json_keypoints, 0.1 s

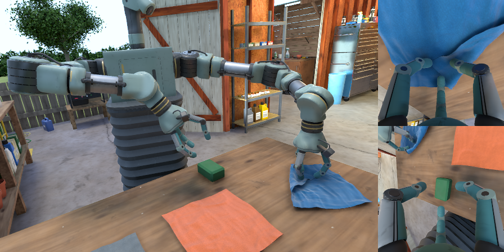R 425 137 143, 9 58 -81, -14 -80 -59, 67, tips 0 -41 146, 36 21 147, -36 21 147. L 508 482 17, 0 0 -100, 34 -94 0, 42, tips 0 29 147, 25 -15 147, -25 -14 147. Camera 1052 -10 428, -93 19 -33, 22 97 -8
{"right": {"points": [413.8, 67.0, 239.6, 430.9, 171.6, 168.5, 419.1, 102.4, 117.1], "thumb": [0.0, -41.2, 146.2], "index": [35.8, 20.6, 146.8], "middle": [-36.2, 21.0, 146.9]}, "left": {"points": [508.5, 482.6, 136.9, 518.8, 453.5, 17.0, 497.7, 511.3, 16.9], "thumb": [0.0, 29.2, 146.9], "index": [24.7, -14.5, 146.6], "middle": [-24.7, -14.1, 146.7]}}

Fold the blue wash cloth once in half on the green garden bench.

{"right": {"points": [413.9, 67.1, 239.6, 431.0, 171.5, 168.3, 419.2, 102.5, 117.1], "thumb": [0.0, -41.2, 146.3], "index": [36.1, 20.6, 146.0], "middle": [-36.1, 21.0, 146.9]}, "left": {"points": [508.6, 482.6, 136.9, 517.1, 458.2, 16.9, 499.4, 506.5, 16.9], "thumb": [0.0, 23.2, 146.9], "index": [20.7, -11.5, 146.5], "middle": [-19.7, -11.1, 146.7]}}
